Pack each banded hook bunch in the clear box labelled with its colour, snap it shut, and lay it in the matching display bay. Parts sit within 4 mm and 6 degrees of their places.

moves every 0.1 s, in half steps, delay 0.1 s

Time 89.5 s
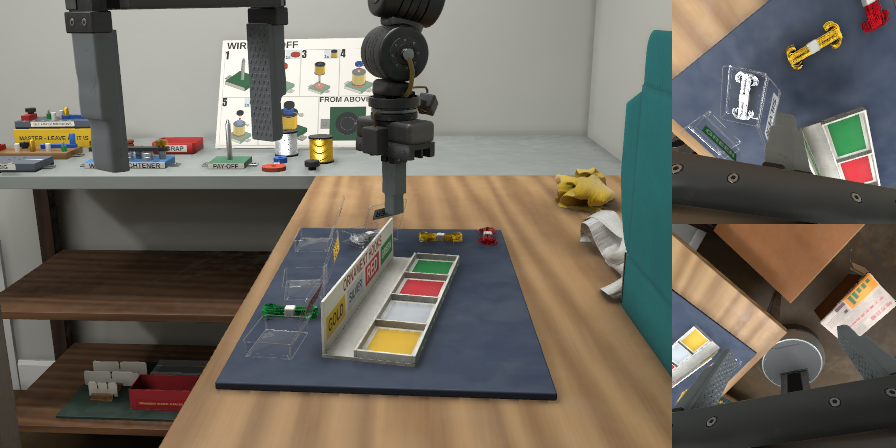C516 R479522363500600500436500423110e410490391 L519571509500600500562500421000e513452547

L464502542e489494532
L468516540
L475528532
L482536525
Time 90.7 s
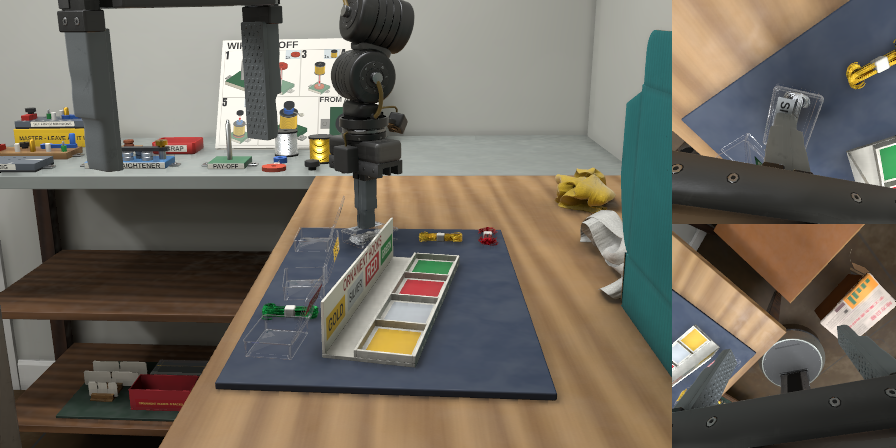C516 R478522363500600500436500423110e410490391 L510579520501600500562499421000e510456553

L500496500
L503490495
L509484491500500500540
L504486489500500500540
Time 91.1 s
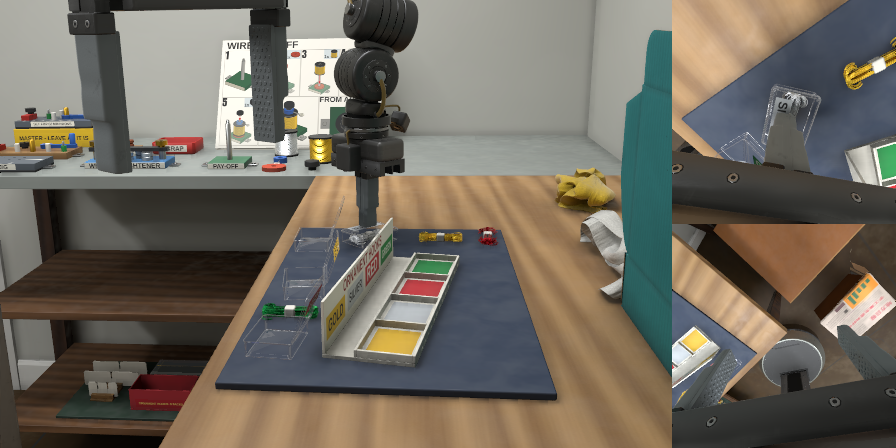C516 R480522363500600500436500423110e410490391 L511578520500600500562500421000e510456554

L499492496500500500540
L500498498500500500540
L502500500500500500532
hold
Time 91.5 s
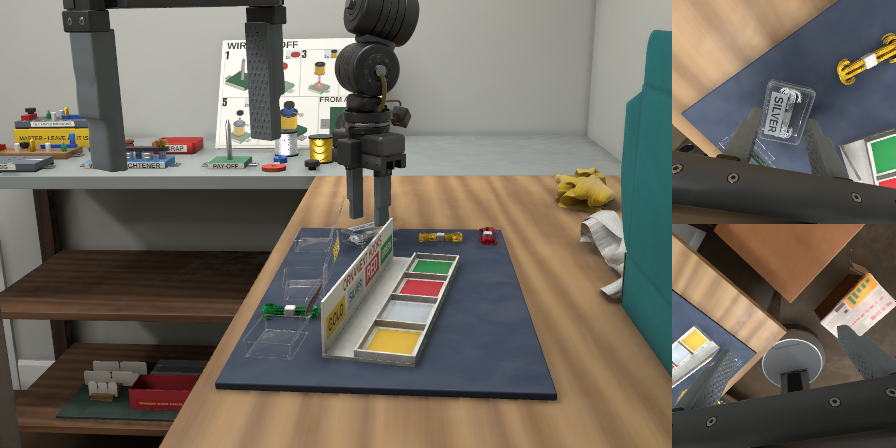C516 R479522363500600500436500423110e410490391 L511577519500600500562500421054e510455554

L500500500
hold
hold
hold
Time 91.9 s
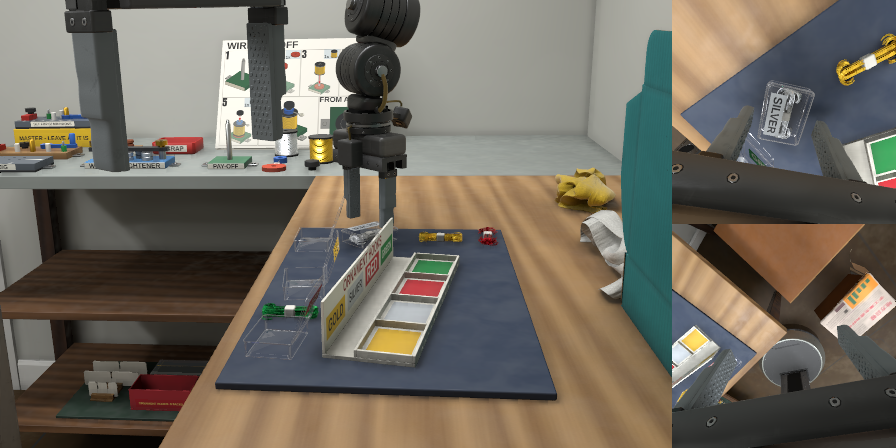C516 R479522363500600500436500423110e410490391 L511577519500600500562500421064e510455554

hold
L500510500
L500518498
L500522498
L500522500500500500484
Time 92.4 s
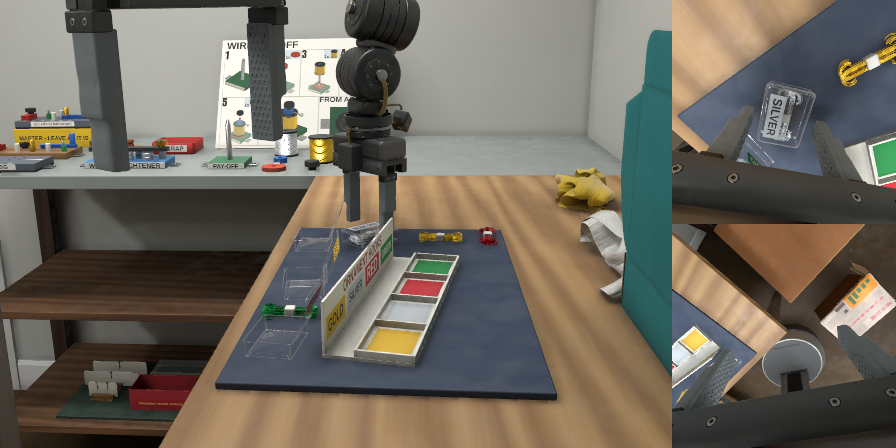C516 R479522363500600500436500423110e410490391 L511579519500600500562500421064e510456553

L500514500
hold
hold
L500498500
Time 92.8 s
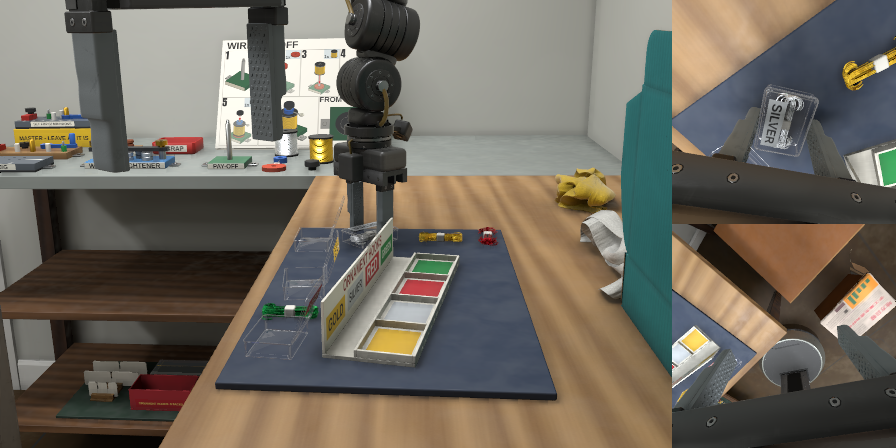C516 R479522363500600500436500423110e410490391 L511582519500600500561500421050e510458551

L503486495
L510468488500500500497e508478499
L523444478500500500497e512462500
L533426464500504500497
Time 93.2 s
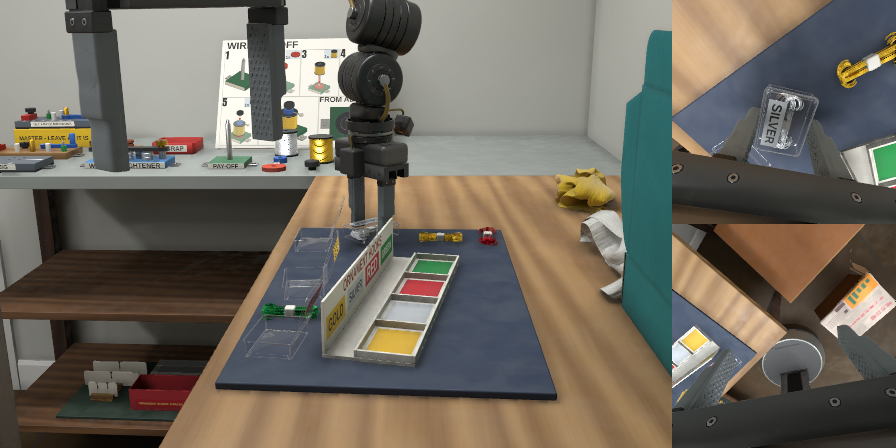C516 R479522363500600500436500423110e410490391 L512579518500600500562500421050e510456552

L534424446500522500500
L528438433502544500500
L516466424502564500500
L507486420500578500500
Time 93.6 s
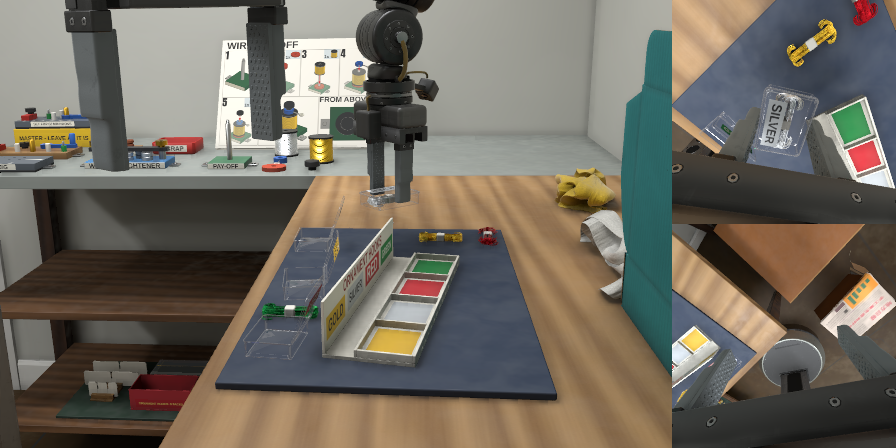C516 R479522363500600500436500423110e410490391 L518564508500600500549500413050e514448549

L502498423500584500500
L500500425500582500500
L500500423500584500500
L498500425500582500500
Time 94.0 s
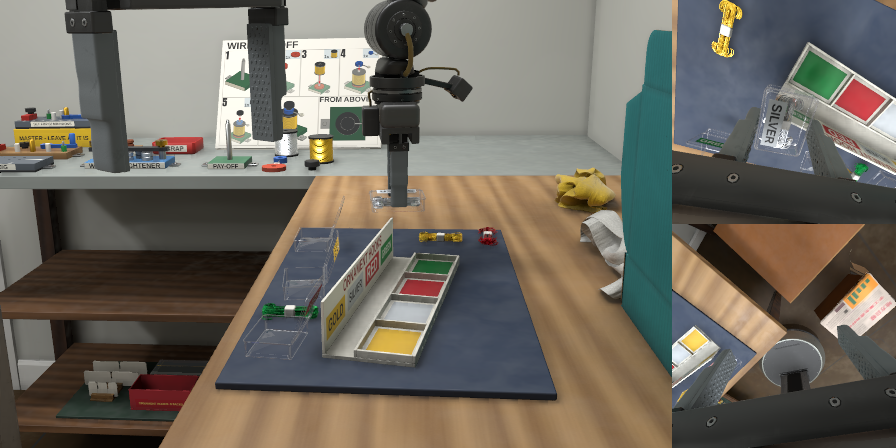C516 R479522363500600500436500423110e410490391 L519563492500600500492500400050e518448534

L500500423500582500500e505508428
L500500423500584500500e501512431
L498500425500582500500e499508431
L498500425500582500500
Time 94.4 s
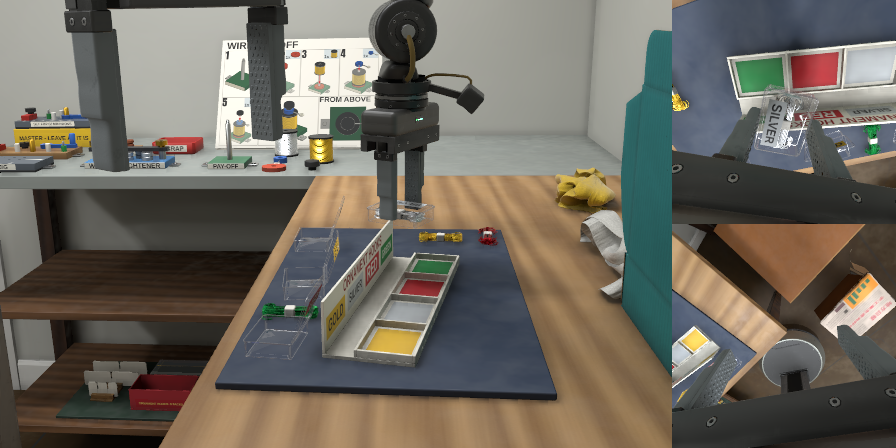C516 R479522363500600500436500423110e410490391 L519563476500600500437500422050e519449519

L500498423500584500500e494502426
L500498423500584498500e491506431
L500500425500582500500e487504431
L500506425500582500500e483512432
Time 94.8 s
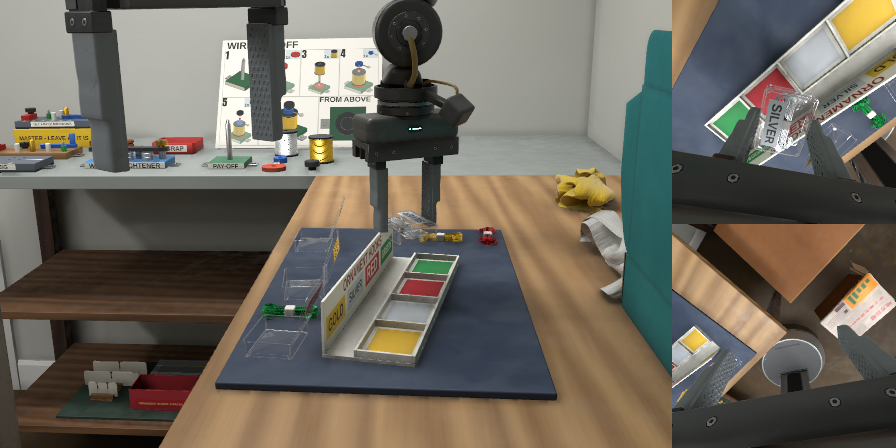C516 R479522363500600500436500423110e410490391 L519563460500600500404500471050e518450504

L500532435498572500500
L498560452500556500500
L501562471500532498500
L500548488500514498500
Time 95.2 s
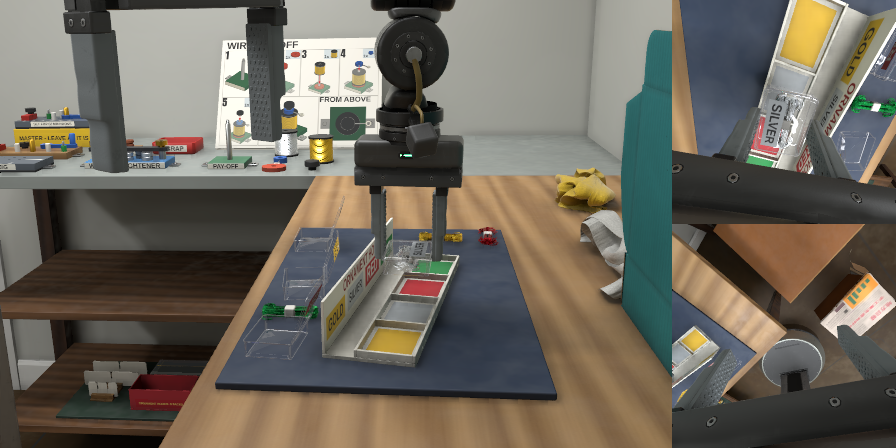C516 R479522363500600500436500423110e410490391 L519569446500600500402500522050e513455489

L500526500
hold
hold
hold
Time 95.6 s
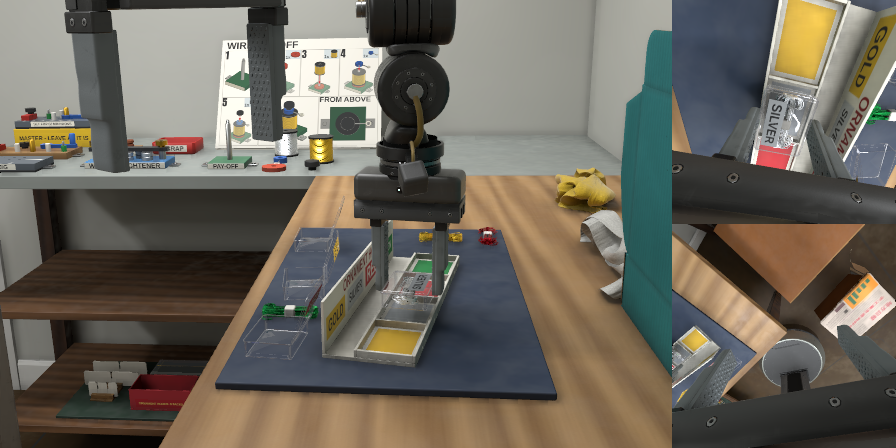C516 R479522363500600500436500423110e410490391 L519576445500600500404500528050e510460485

hold
L498510498
L496518499500498500500
L496524501
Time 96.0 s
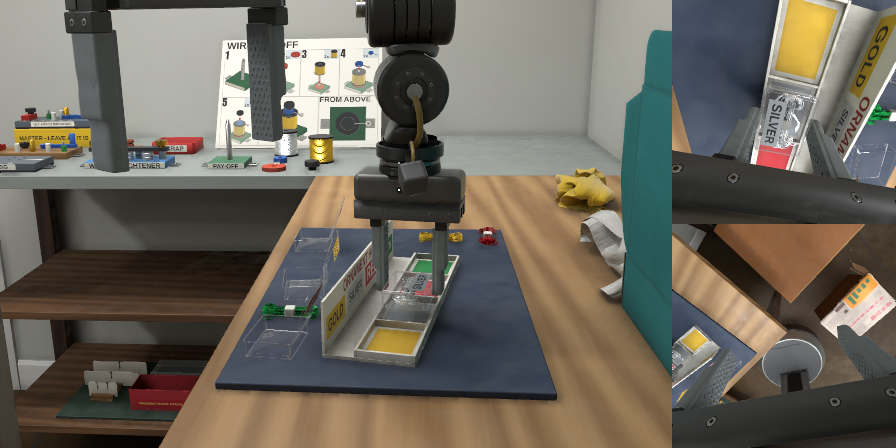C516 R479522363500600500436500423110e410490391 L519576445500600500404500528050e509461485

L500522500
L500516500
hold
L500500500
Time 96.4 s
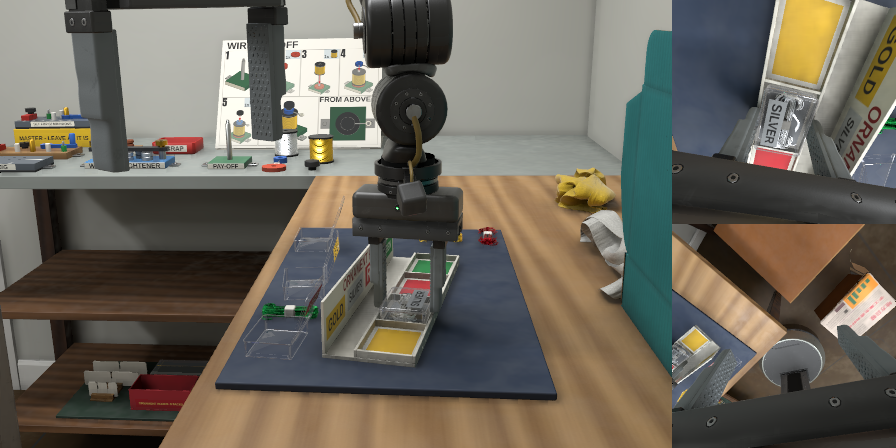C516 R479522363500600500436500423110e410490391 L519581445500600500404500527051e507464484

hold
hold
L500500500500500500510
hold
hold
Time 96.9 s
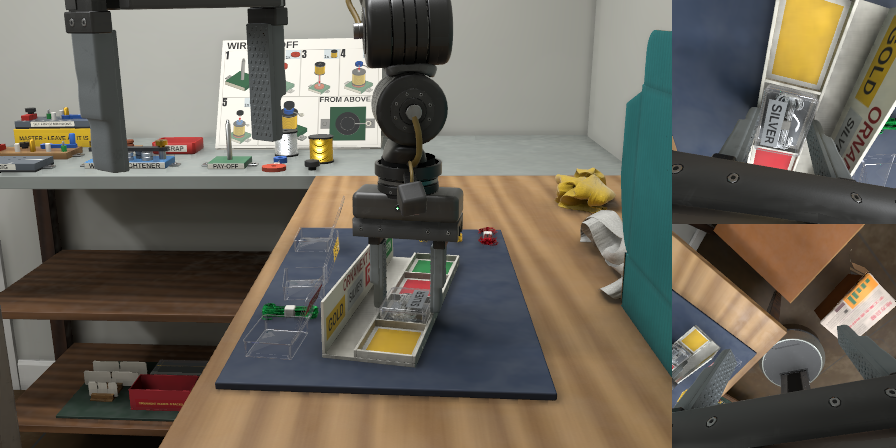C516 R479522363500600500436500423110e410490391 L519581445500600500404500527051e507464484

hold
L500490500
L500474500
L503462508
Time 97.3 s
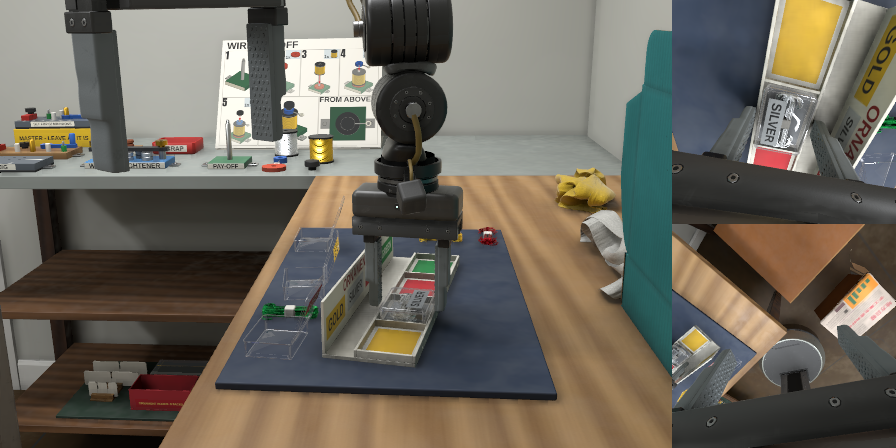C516 R479522363500600500436500423110e410490391 L519579445500600500404500527061e508464484

L509460521
L521470543500498502469e524478549
L534484570500496502500
L546496594500496500500
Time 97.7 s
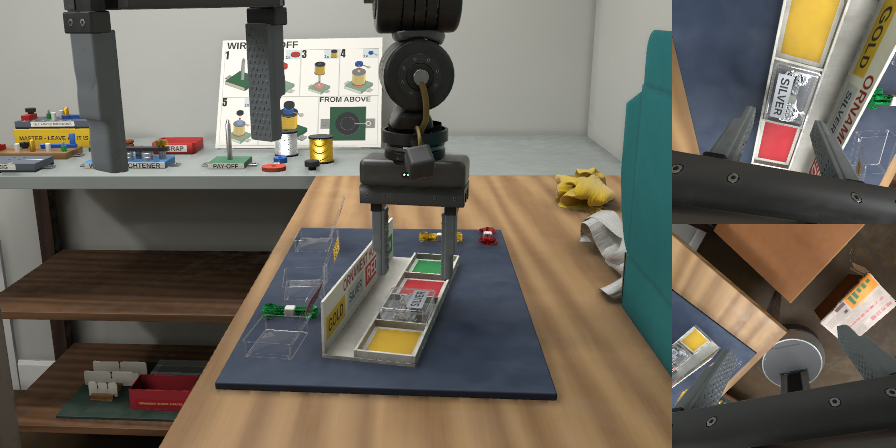C516 R479522363500600500436500423110e410490391 L522572451500600500404500526054e512458490

L557500612498496500500e520496600
L558500622500496500500e515498603
L561500628500494500500
L559500624500494500500
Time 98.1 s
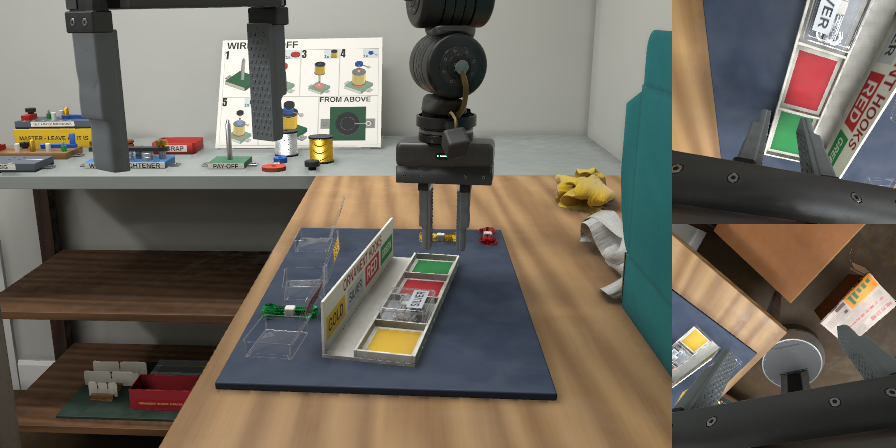C516 R479522363500600500436500423110e410490391 L533572474500600500403500523030e517457510

L561500624500494500500
L560500622500494500500
L560500622
L552504609500496500500
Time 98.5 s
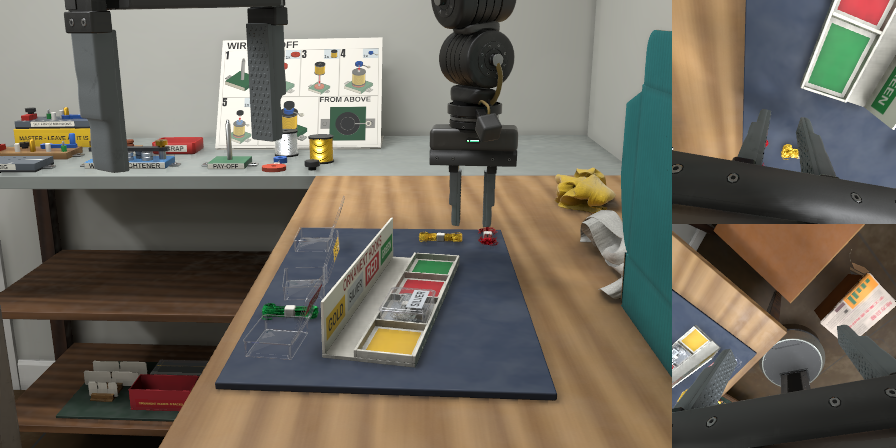C516 R479522363500600500436500423110e410490391 L546572500500600500402500519030e517455526

L543510588500496500500
L527520556
L515530530
L506530509
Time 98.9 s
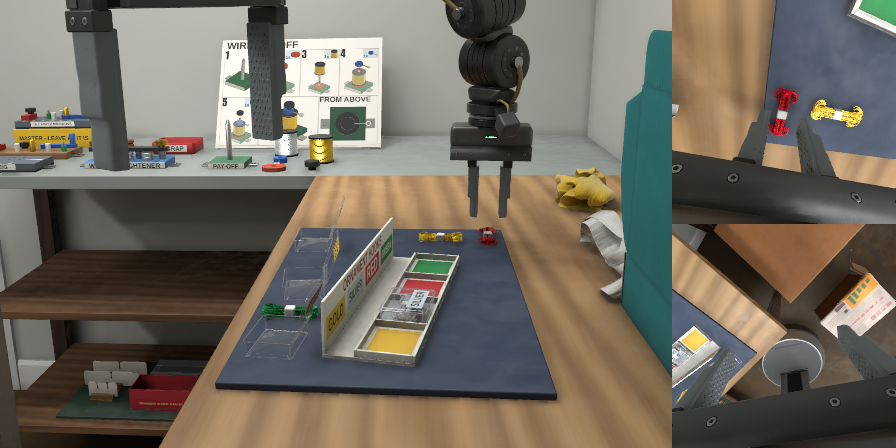C516 R479522363500600500436500423110e410490391 L554575517499600500402499517030e515458532

hold
hold
hold
hold
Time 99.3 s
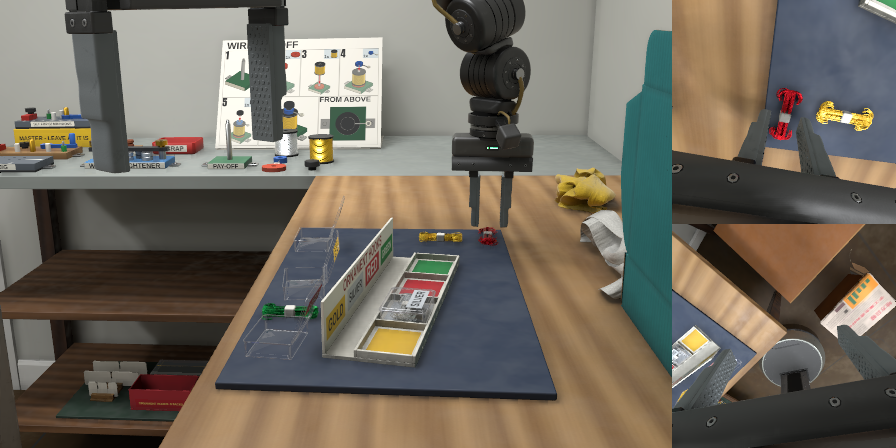C516 R479522363500600500436500423110e410490391 L555579517500600500402500517030e514461530

hold
L498508500500498500500
L498518500500496500500
L498522500
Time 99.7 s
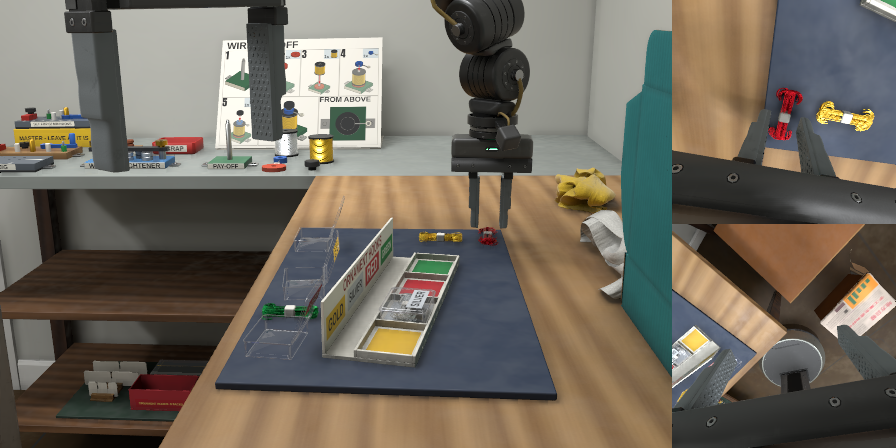C516 R479522363500600500436500423110e410490391 L554580517500600500401500516030e514462530

L498522500500498500480
hold
L500504500
hold
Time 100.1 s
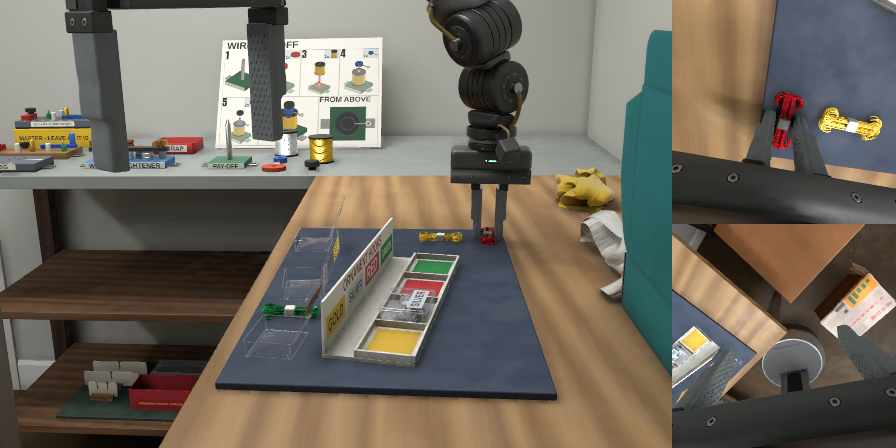C516 R479522363500600500436500423110e410490391 L554583517499600500401500515013e513466528

L500498500500500500497
L500484500
L498464498
L495434493e515442544
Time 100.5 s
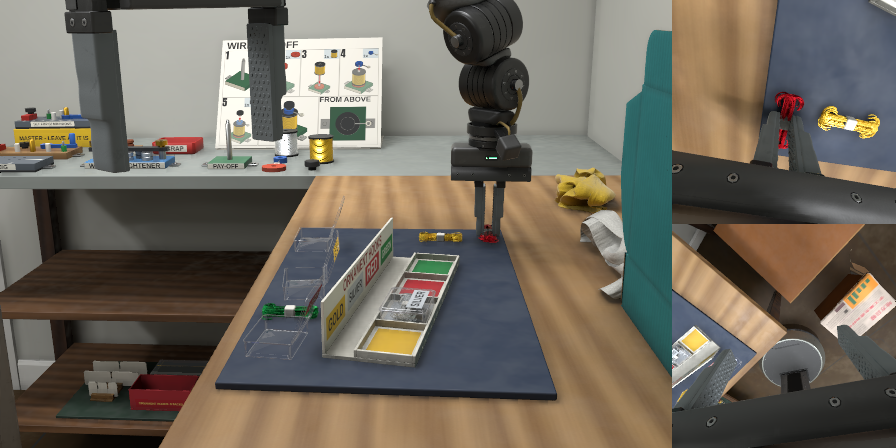C516 R479522363500600500436500423110e410490391 L554581517500600500401500515011e513465529

L485414482
L467416459500502500500
L447436434
L431464414
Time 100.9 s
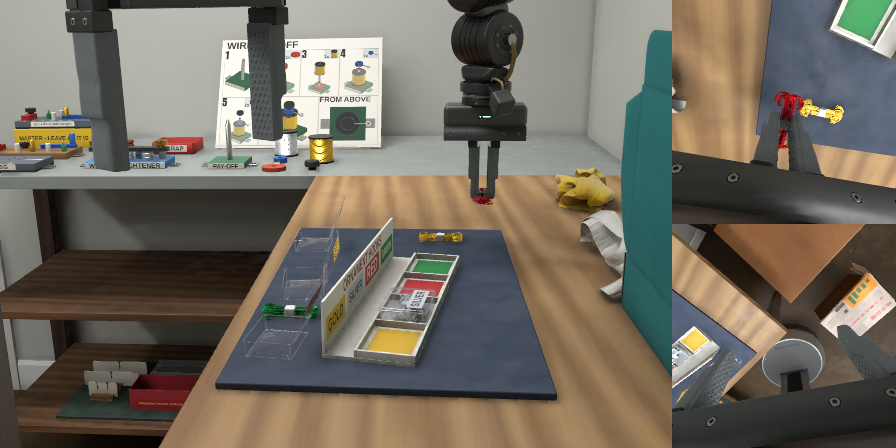C516 R479522363500600500436500423110e410490391 L550566512500600500401500516011e516452538

L423486403502502500500
L421500397
L418502396500502502500
L416500396498502502500
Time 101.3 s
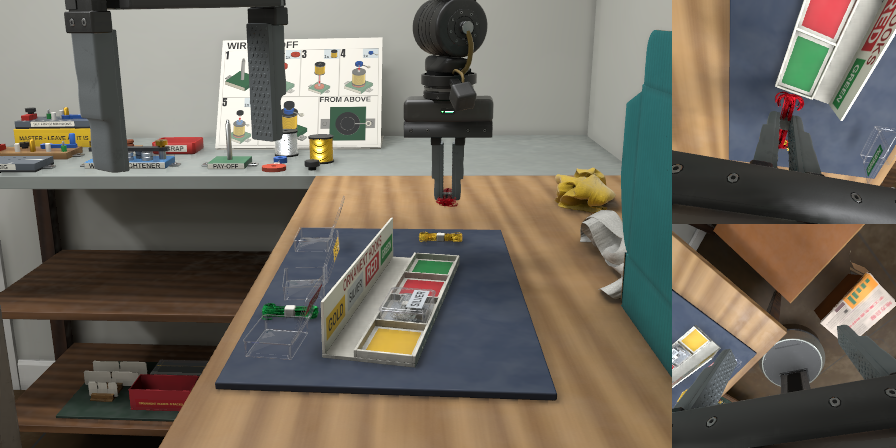C516 R479522363500600500436500423110e410490391 L534563491501600500401501517011e517449534

L417500398
L416500394500502500500e500514415
L418500394500502500500
L418498396500502500500
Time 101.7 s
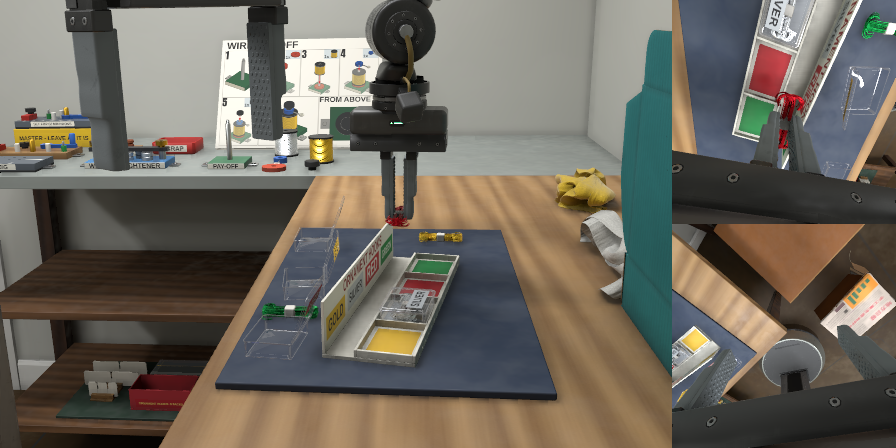C516 R479522363500600500436500423110e410490391 L516563470500600500402500518011e518453519

L416500396500502502500
L419500398500504500500
L419500398
L422504403500502500500
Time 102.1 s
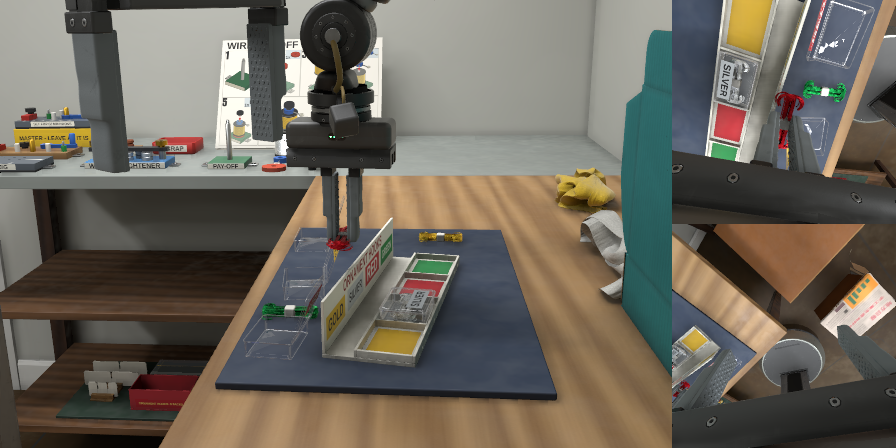C516 R479522363500600500436500423110e410490391 L499563448500600500402500520011e515457498

L429512410
L444538432
L459560450
L477560473
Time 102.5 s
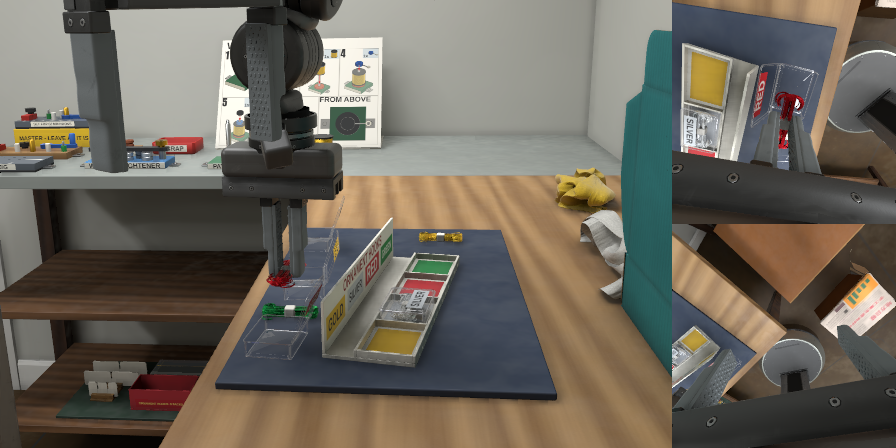C516 R479522363500600500436500423110e410490391 L486568431500600500402500521011e506463480

L492544491
L500524500
hold
hold
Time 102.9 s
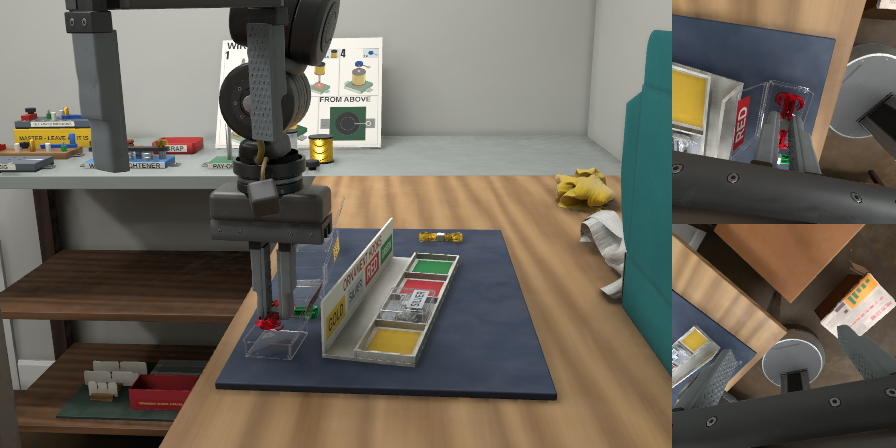C516 R479522363500600500436500423110e410490391 L484576429500600500402500521011e500470475

L500500500
hold
L500504502500502500500
L501510504
L501516504
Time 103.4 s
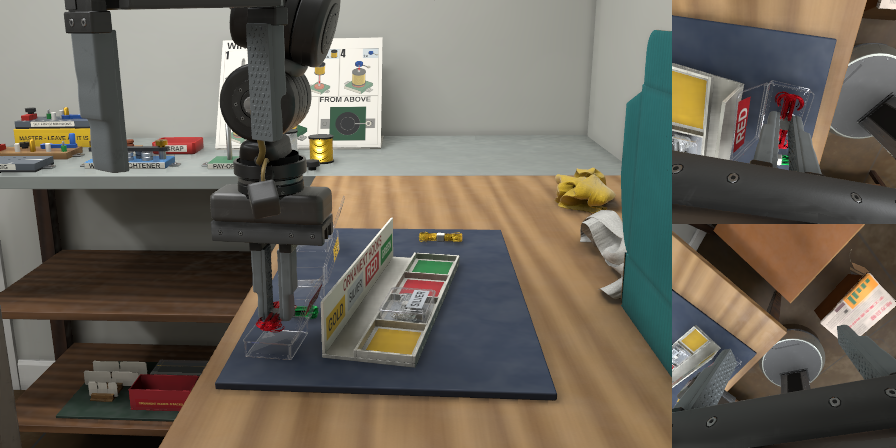C516 R479522363500600500436500423110e410490391 L484577429500600500402500521011e500470475

L500522502
L498524500
L500522498
L500516500
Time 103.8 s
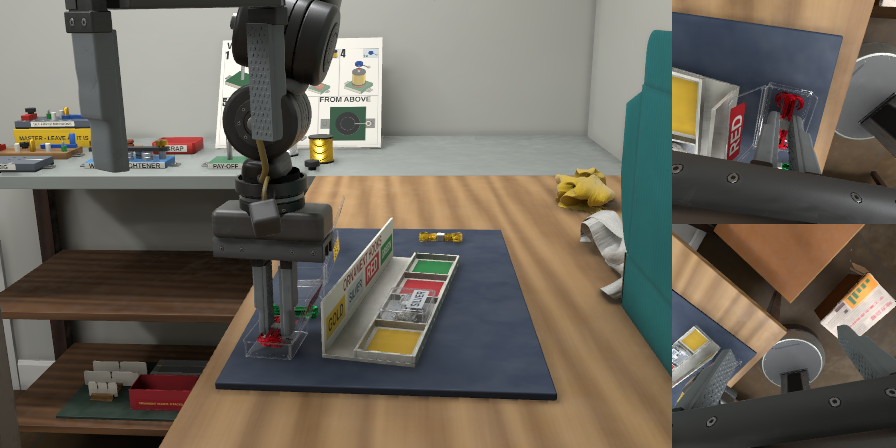C516 R479522363500600500436500423110e410490391 L484581429500600500402500521011e499472475

hold
hold
L500500500500500500508
hold
hold
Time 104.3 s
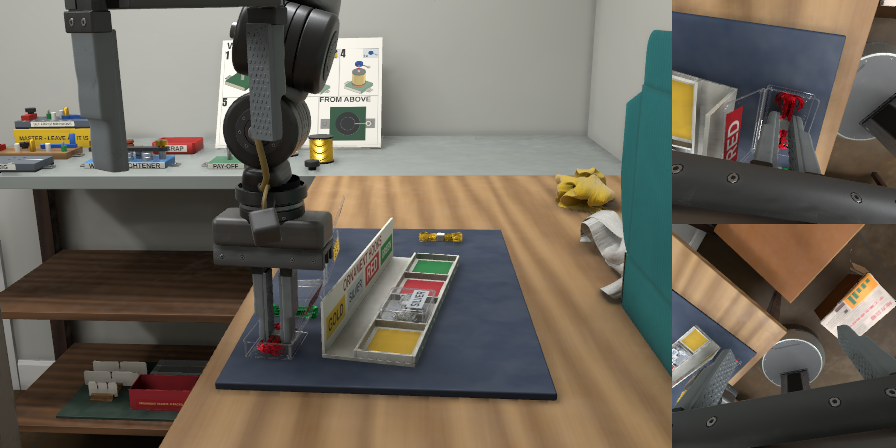C516 R479522363500600500436500423110e410490391 L484583429500600500402500522011e498474475

hold
L500498500
L500482500
L500462500
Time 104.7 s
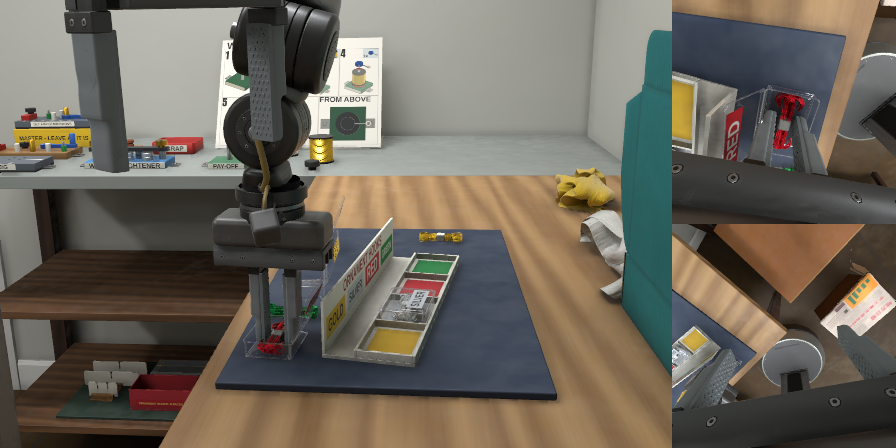C516 R479522363500600500436500423110e410490391 L484583429500600500402500522019e498474475

L504436499
L510420498500500500481
L530428495e529444503
L547448490
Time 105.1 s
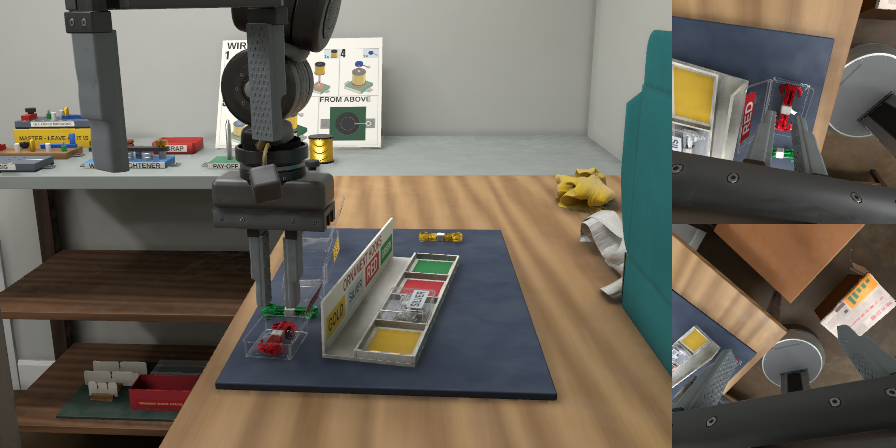C516 R479522363500600500436500423110e410490391 L485571429500600500402500522019e503466476

L561474488
L565496485
L549518490
L521530495
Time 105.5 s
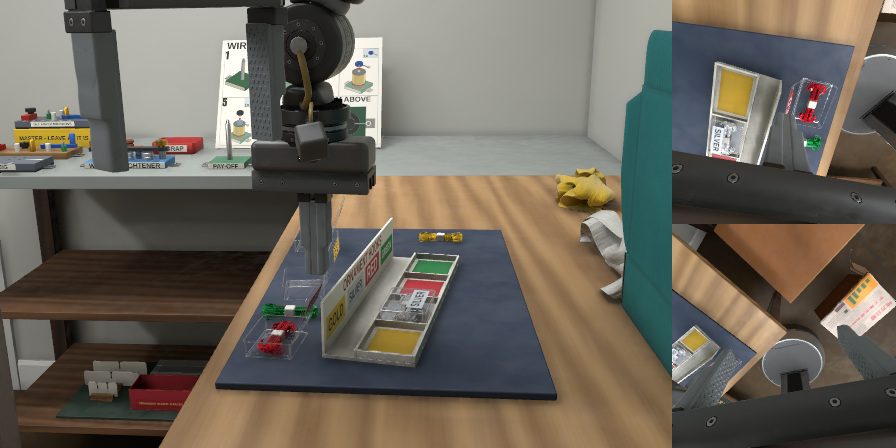C516 R479522363500600500436500423110e410490391 L496564427500600500402500522000e506460476

L486526502
L463512508
L447508513
L443510511
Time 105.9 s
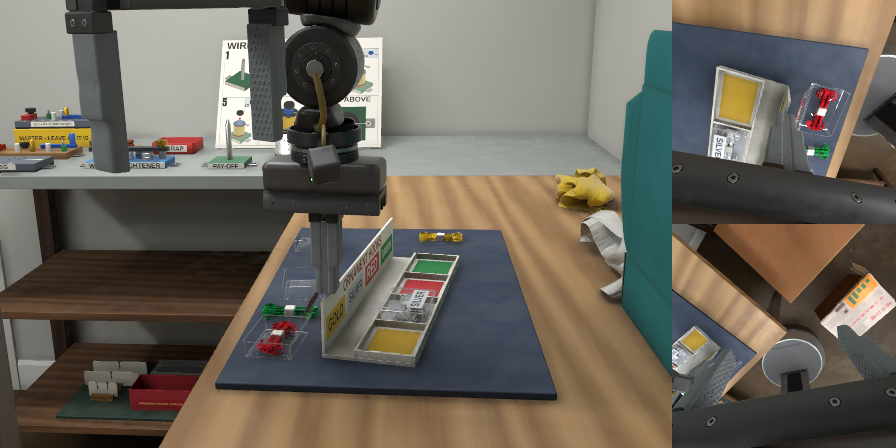C516 R479522363500600500436500423110e410490391 L496569427500600500402500522000e504463475

L447518511
L453528510
L465538508
L476542504
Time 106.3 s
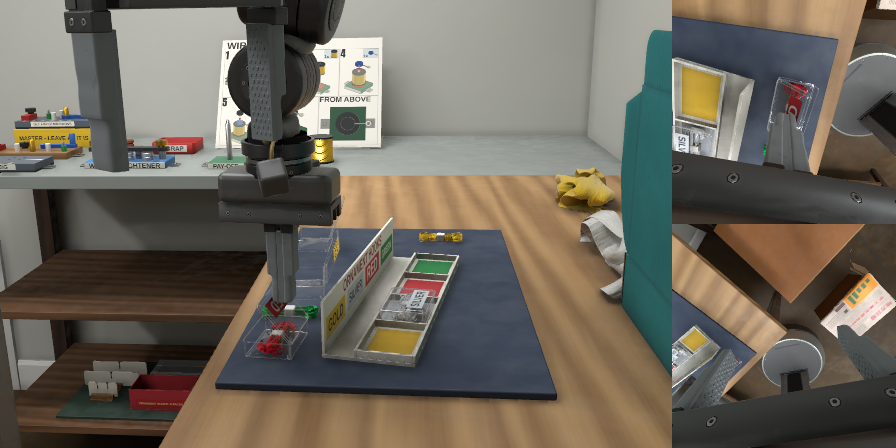C516 R479522363500600500436500423110e410490391 L485572429500600500402500521000e502467476

L488536504
L494526503
L498522502
L498526502
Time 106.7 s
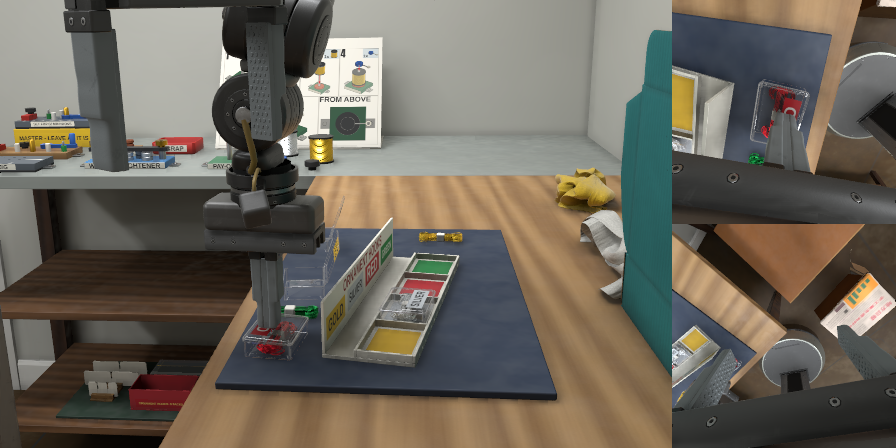C516 R479522363500600500436500423110e410490391 L482579430500600500402500522000e499471475

L498524502
hold
hold
L498510502
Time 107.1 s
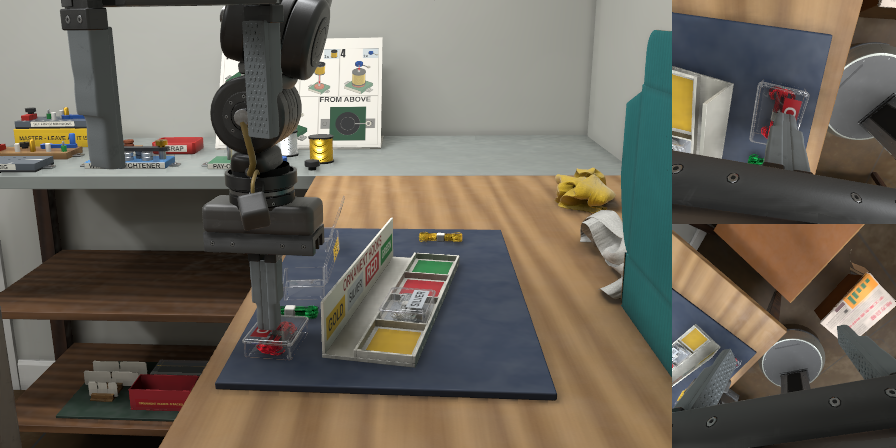C516 R479522363500600500436500423110e410490391 L482579430501600500402501521000e499472475

L500496502
L506488499
L514484498500500500540
L510486498500500500540
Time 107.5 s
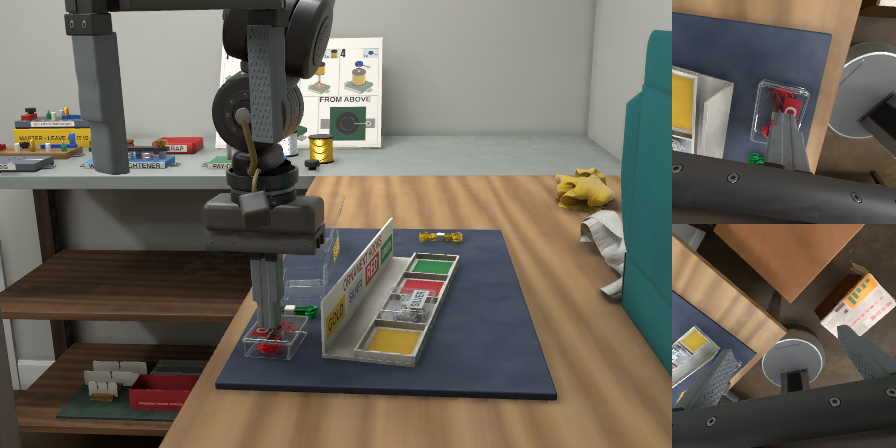C516 R479522363500600500436500423110e410490391 L482578430500600500402500522000e500471475

L502494500500500500540
L500500500500500500540
L502500500500500500536
L502500500
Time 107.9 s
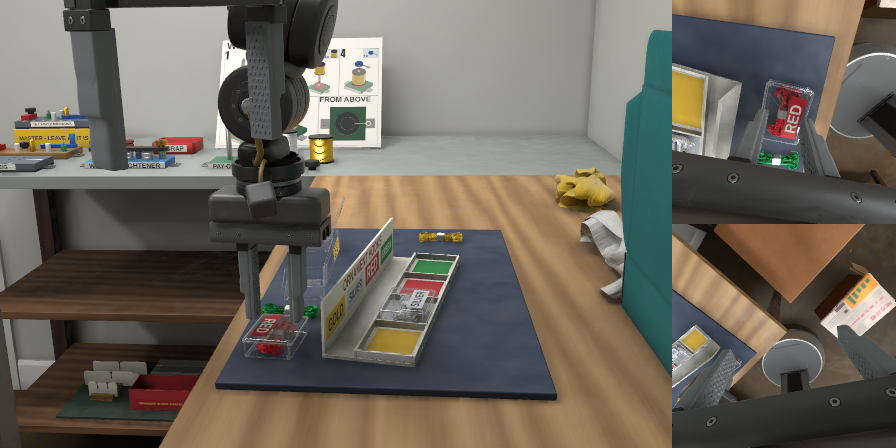C516 R479522363500600500436500423110e410490391 L484577429500600500402500522042e500470475

hold
L498500500
hold
hold
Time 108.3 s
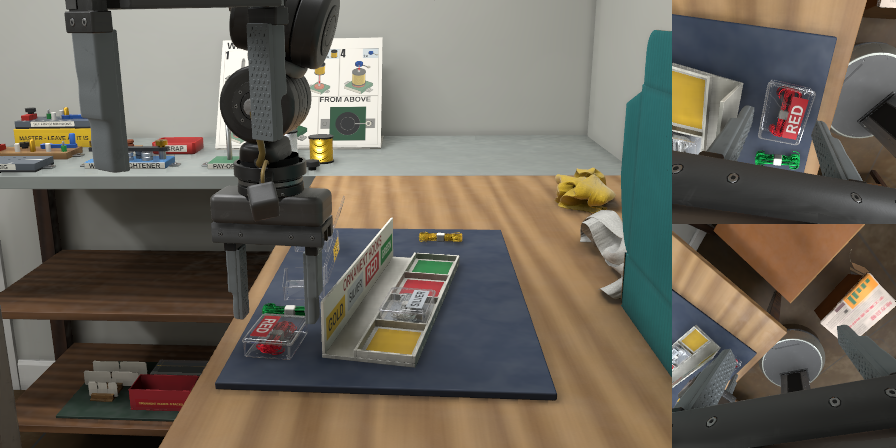C516 R479522363500600500436500423110e410490391 L484577429500600500402500522064e500470475

hold
L500510500
L500518500
L498524500
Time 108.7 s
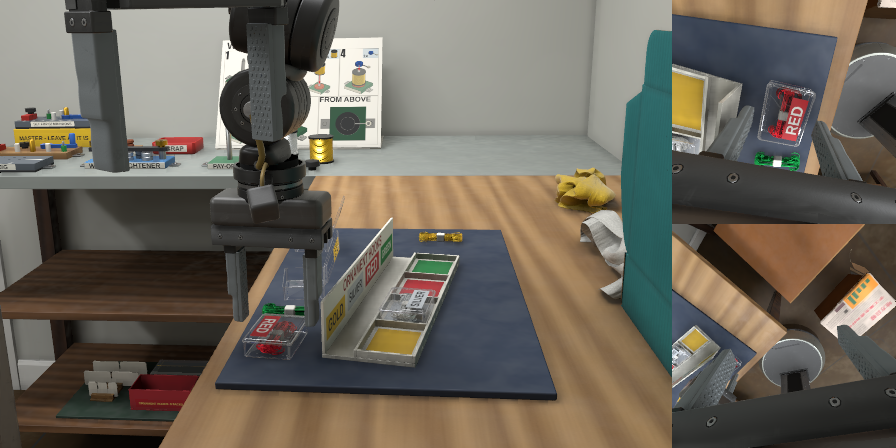C516 R479522363500600500436500423110e410490391 L484578429500600500402500521064e500470475

L500522500500498500484
L500514500
hold
hold
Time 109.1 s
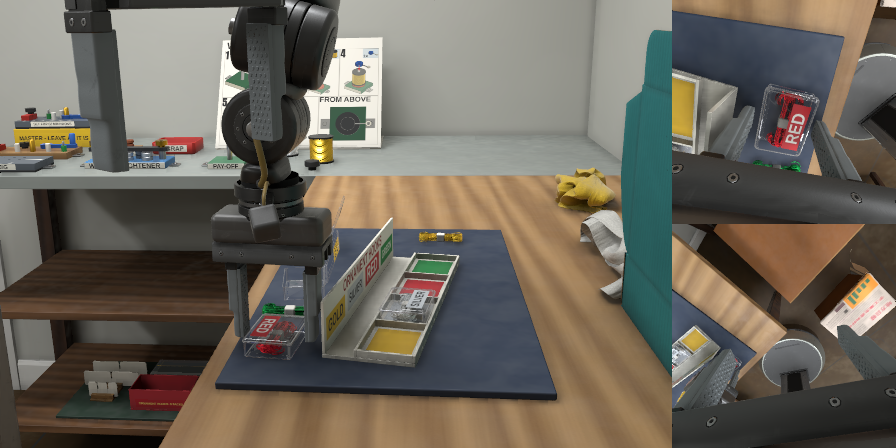C516 R479522363500600500436500423110e410490391 L484582429500600500402500521055e498473474

hold
hold
L500496500500500500497
L500484500500500500497
L500464500500500500497
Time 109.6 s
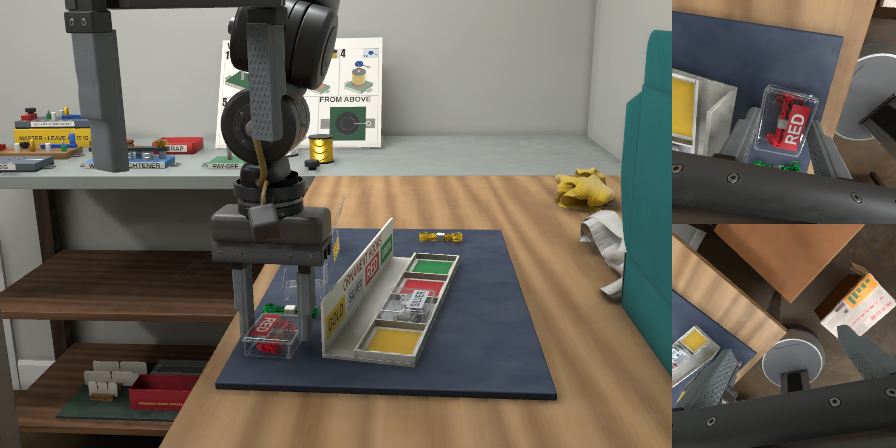C516 R479522363500600500436500423110e410490391 L484581429500600500402500521050e498473474

L505434503500492500497
L509412509500480500497
L519424517500458500500
L528452526500436500500
